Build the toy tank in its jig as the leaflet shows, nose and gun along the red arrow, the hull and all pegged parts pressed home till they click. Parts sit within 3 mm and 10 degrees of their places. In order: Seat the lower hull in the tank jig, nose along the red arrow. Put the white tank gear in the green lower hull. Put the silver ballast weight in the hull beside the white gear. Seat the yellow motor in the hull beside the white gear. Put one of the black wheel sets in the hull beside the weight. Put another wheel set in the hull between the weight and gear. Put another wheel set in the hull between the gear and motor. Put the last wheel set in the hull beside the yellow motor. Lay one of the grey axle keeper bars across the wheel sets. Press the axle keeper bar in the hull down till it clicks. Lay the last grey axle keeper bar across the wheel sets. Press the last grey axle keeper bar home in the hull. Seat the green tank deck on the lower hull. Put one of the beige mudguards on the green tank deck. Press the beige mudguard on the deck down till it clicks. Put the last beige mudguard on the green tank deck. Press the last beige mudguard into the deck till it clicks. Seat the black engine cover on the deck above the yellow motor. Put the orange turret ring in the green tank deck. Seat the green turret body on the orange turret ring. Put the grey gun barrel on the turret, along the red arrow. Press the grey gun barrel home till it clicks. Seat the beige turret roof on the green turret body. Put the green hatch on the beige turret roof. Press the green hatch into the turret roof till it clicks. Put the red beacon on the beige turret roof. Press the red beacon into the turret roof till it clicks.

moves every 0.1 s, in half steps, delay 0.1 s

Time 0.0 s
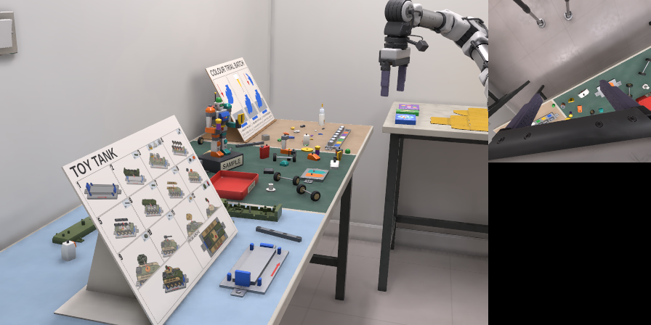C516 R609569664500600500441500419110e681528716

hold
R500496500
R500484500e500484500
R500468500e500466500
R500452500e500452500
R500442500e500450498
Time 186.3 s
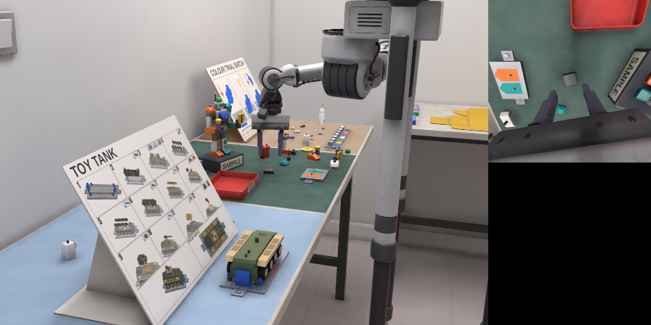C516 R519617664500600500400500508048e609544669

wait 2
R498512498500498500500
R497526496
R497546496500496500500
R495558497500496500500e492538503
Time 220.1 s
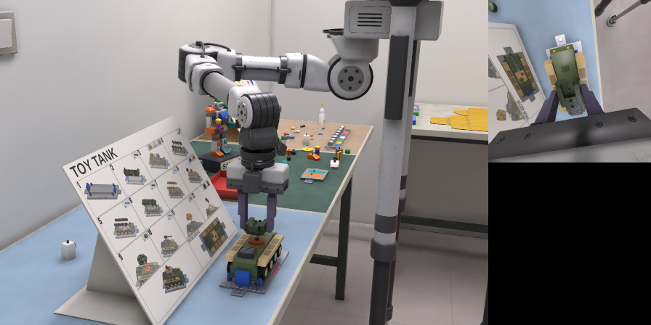C516 R507610507500600500595500470043e472539590

R500516498
R500512500
R500510500
R500510500
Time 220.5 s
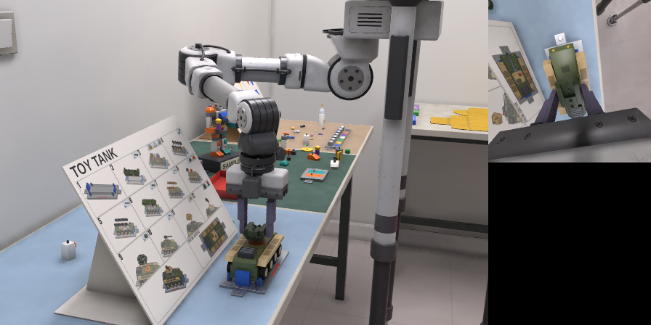C516 R506612506500600500595500470043e471540589

R500510500
R500510500
hold
hold
R500504500
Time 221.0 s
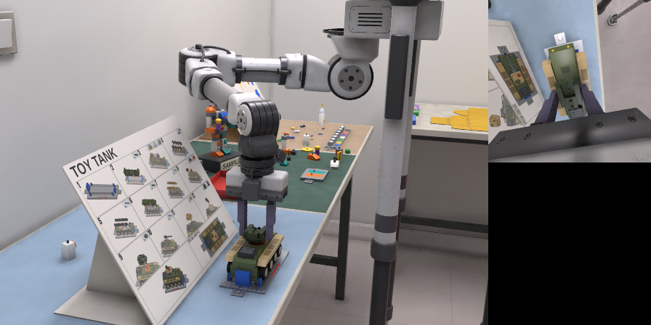C516 R506613506500600500595500470043e471541589

R500498500
R500494500
R500490500
hold
hold
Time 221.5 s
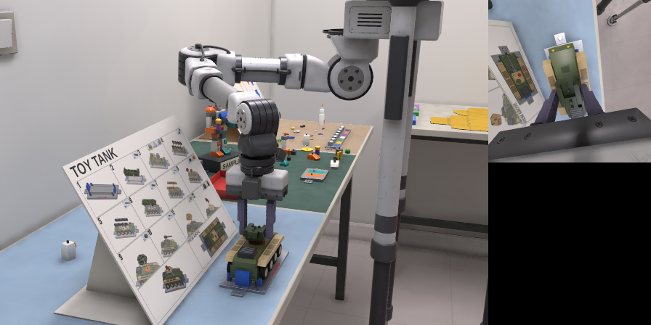C516 R506612506500600500595500470043e471540589

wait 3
R502498498
hold
R500502498
R500508500
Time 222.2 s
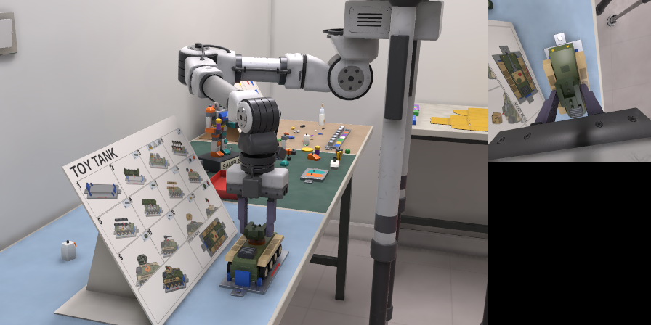C516 R507612506500600500595500470043e472540589

R500510500
R500508500
R500508500
R500510500
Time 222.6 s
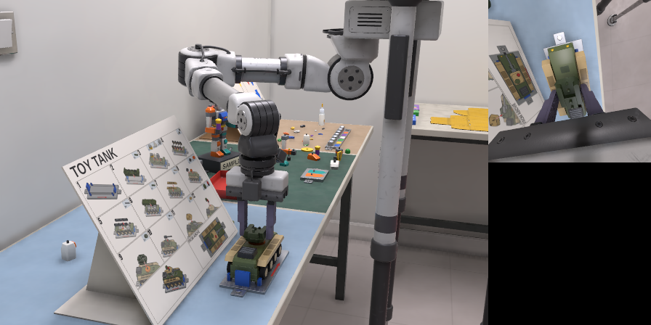C516 R507613506500600500595500470043e471540589

hold
hold
hold
R500506500
R500512500
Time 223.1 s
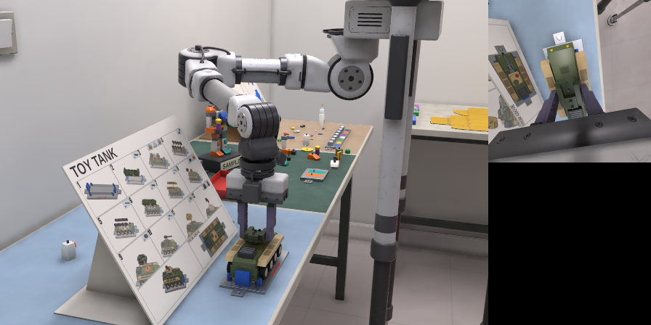C516 R507614506500600500595500470043e471541589

R500518500
R498520500
R498522500
R498520500
R498510500e500510500
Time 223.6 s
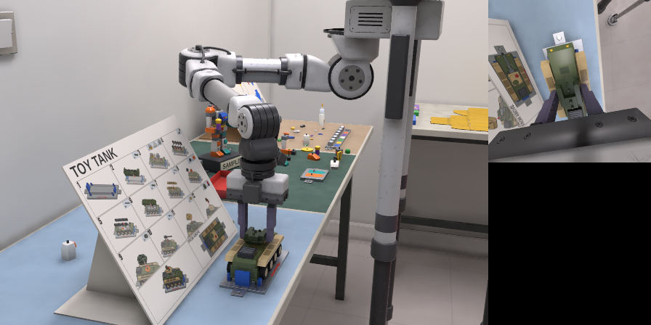C516 R507614506500600500595500470043e471541588

R500500500e500504502
R500496500e500500502
R500494500e500500502
hold
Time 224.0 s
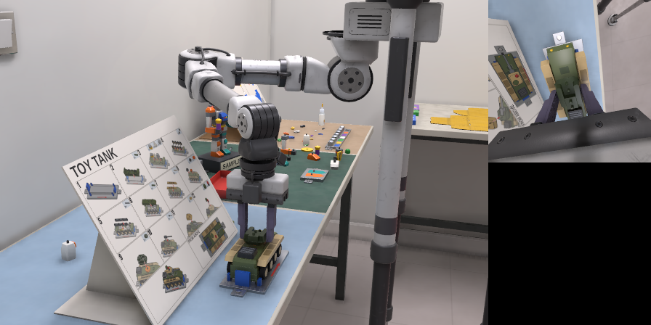C516 R507614506500600500595500470043e471542589

hold
R500494500500500500510
hold
hold
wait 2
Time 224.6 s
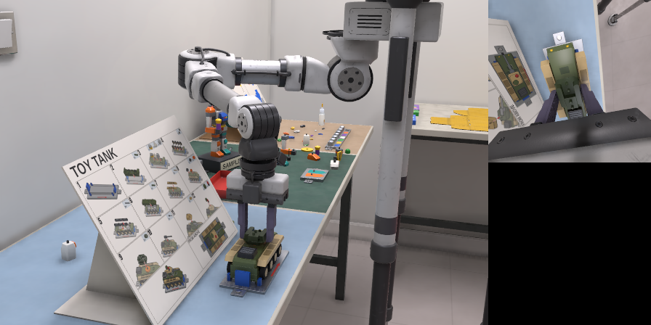C516 R507614506500600500595500470048e471542589

hold
R500500500
R500484500
R500466502
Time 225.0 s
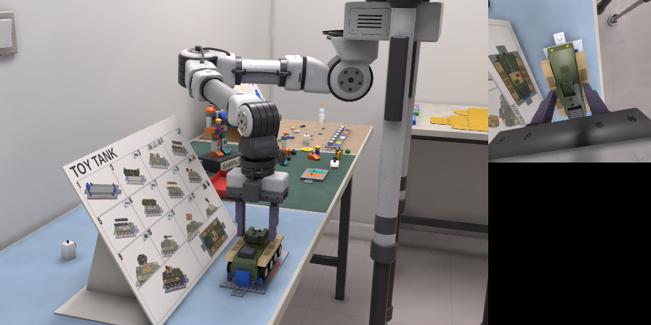C516 R507613506500600500595500470053e471541589

R497440508500502500500
R493428521500506500478
R484434545498516500500
R476456570498526500500
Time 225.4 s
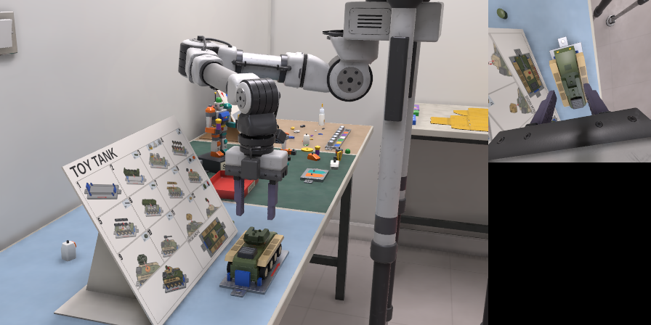C516 R506602509500600500594500467053e472536592

R465476596498534498500
R457488611498540498500
R455492622498544498500
R457492621498544500500
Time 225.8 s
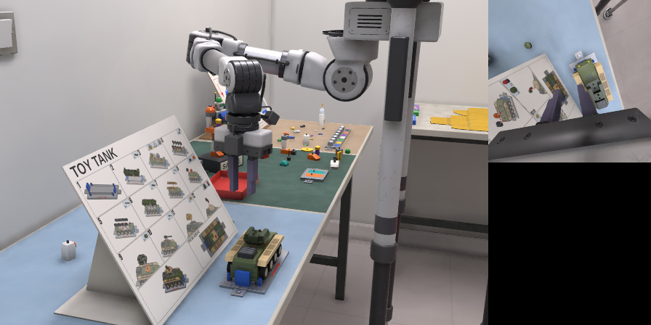C516 R498597528500600498584499445031e475532613

R457492621498544500500
R457494621498542498500
R455492622498542498500
R455492622498544498500
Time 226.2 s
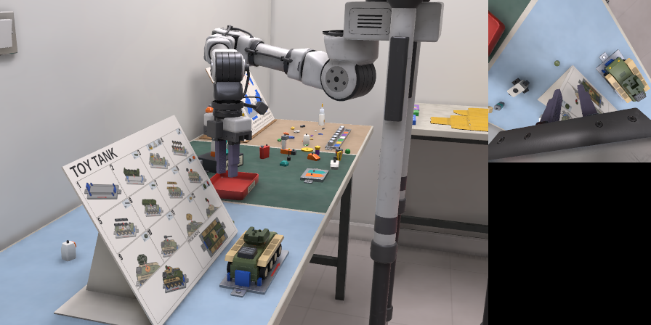C516 R490595552500600495563496423031e488532642

R457492621498544498500
R457492621497544496500
R457492621497544496500
R457492621498544498500
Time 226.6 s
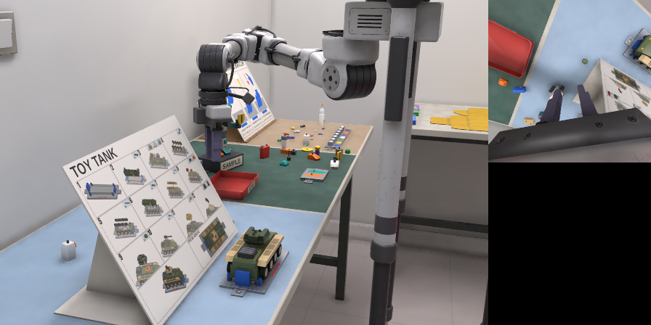C516 R481593576500600493537494407031e508534664

R457492621498542498500
R457490621497542496500
R457490619497544496500
R457492619497544496500
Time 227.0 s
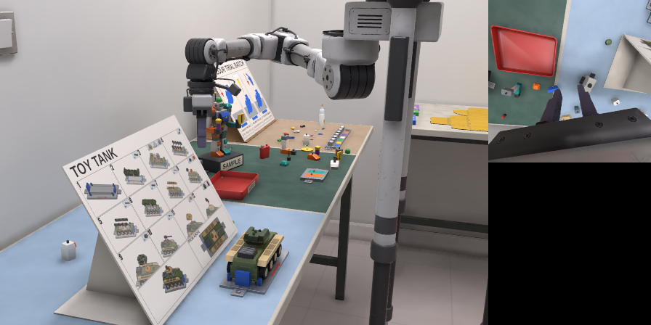C516 R473592597499600491512491401031e527535675

R457492619497544496500
R455492622497544496500
R457490621497544496500
R457492619497542496500
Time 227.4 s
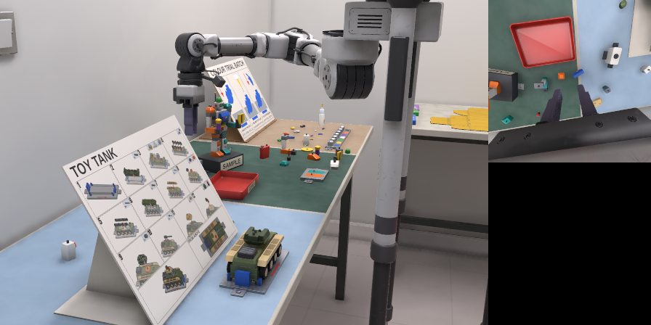C516 R464590621499599489481489402031e539536679

R457492619497542496500
R457492619497544496500
R457490619497544494500
R457490619497544494500
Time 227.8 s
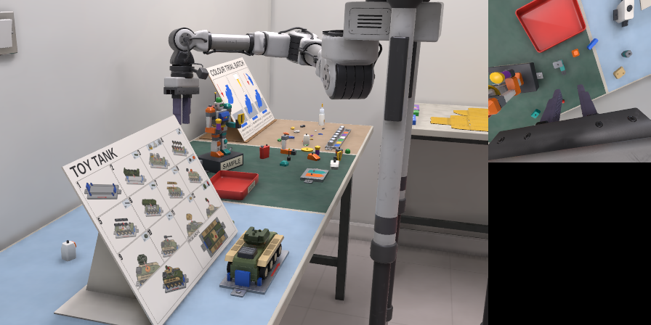C516 R454588648499599487449488415031e542536680

R461492621497544494500
R469496622497544494500
R489504619497546494500
R511512618497548494500
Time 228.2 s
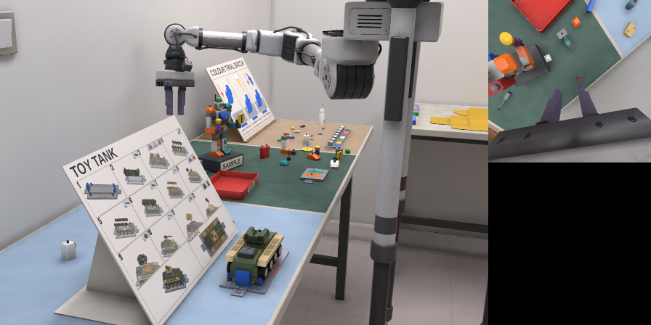C516 R447587672499599484426489434031e539536679

R540524611497548494500
R561530602497546492500
R578536592497542492500
R587538586497540492500
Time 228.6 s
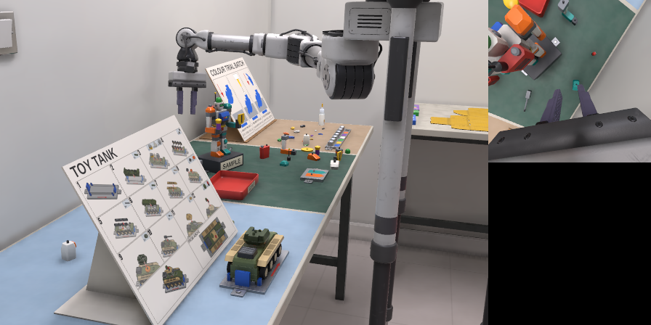C516 R454591691498598482409491458031e543538680

R593540584499540492500
R593540582497540492500
R590542580497540492500
R586544575497538492500
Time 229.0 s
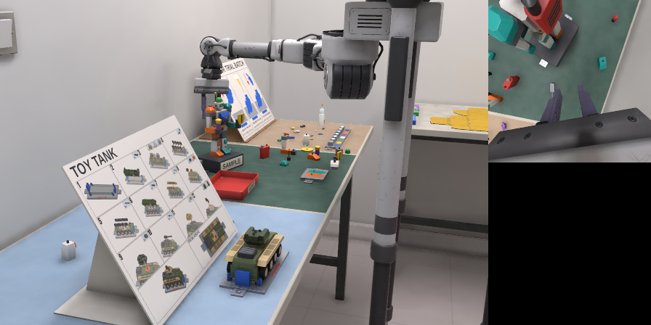C516 R474600710498598480401496489031e555541682

R569550557499530494500
R548558536499522496500
R526558514500512498500
R511546505
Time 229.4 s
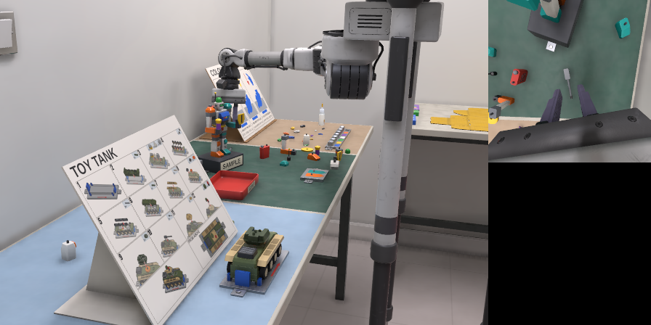C516 R486610720498598480400500508031e563546683

R504532497
R502518498
R500508498
hold
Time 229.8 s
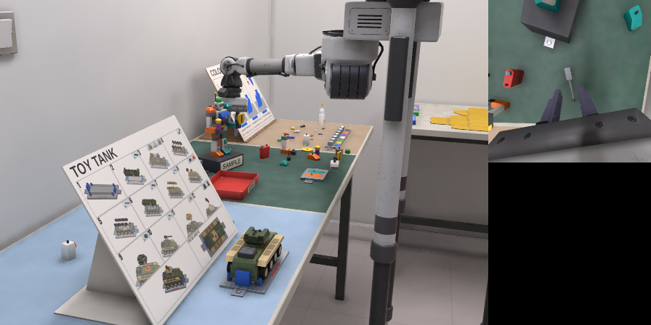C516 R487616720498598480400500509031e564549682

hold
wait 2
R500512498500502500500
R499528496
R499550492500502498500
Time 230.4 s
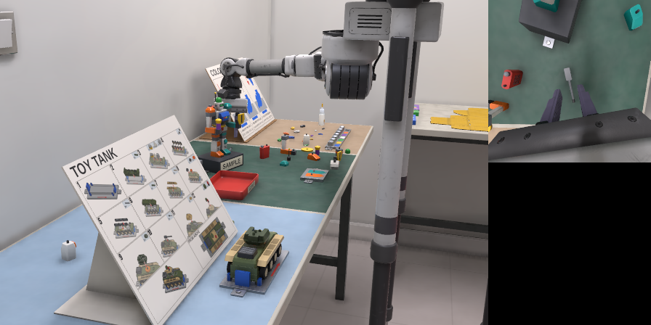C516 R487618720498598480400500510031e564550682

R498560488500502498500
R498554488
R499538492
R500520498
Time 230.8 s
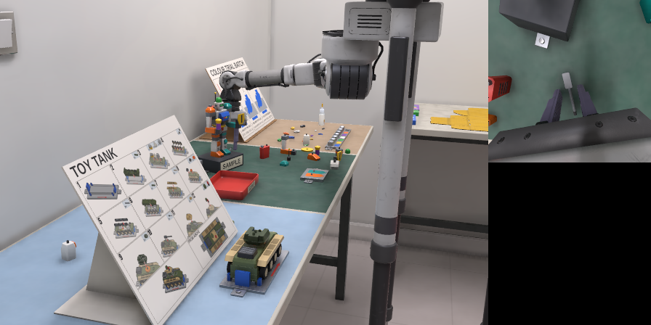C516 R487627718498598479401501511031e563555682

hold
hold
R500500500500500500479
hold
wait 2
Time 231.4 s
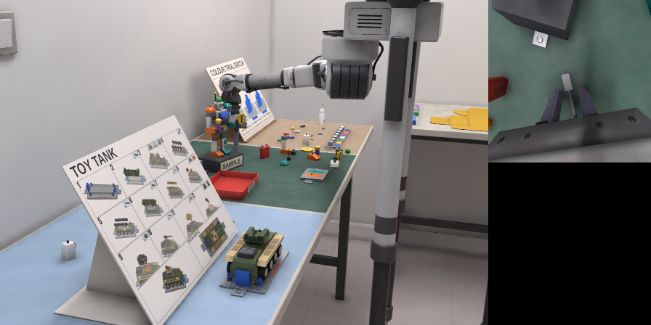C516 R487630718498598480401500511031e563556682

hold
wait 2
R500500498500500500496
R500500498500500500504
R500500500
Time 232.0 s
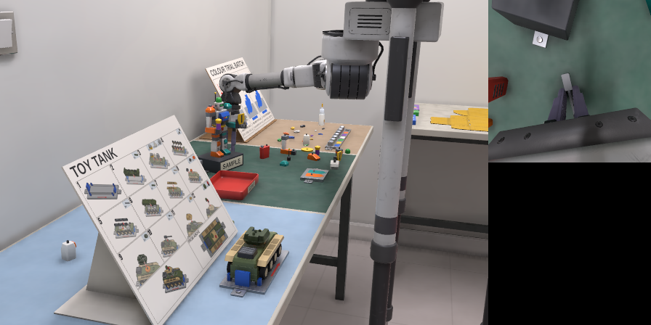C516 R487630717498598480401500511014e563556682

hold
hold
R500484502
R501462506
R500428512
